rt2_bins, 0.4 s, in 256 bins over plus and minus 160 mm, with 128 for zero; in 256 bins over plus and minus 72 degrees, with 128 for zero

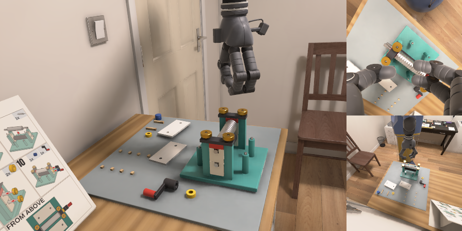R 668 -67 204, 0 1 -100, -23 97 1, 28, tips 0 -26 159, 15 25 160, -15 25 160. Camera 778 612 429, 7 -92 -38, -100 -4 -8

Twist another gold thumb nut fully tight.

0 111 109 82 128 128 150 208 128 128 128 128 128 128 128 128 128
